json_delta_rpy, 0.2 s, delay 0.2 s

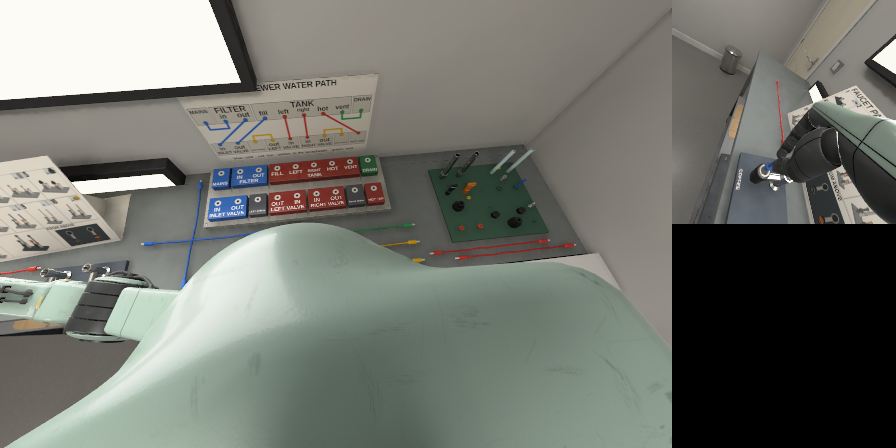R 449 766 1042, 5 6 -100, 57 82 8, 0, tips 20 45 149, 22 67 150, 8 53 80, -13 50 72. Base. Camera 86 -20 1641, 38 -14 -91, -34 -94 0

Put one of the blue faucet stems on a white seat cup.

{"arm": {"position": {"x": -1.3, "y": -1.5, "z": -4.0}, "rotation": {"roll": 0.0, "pitch": 0.0, "yaw": -0.7}}}
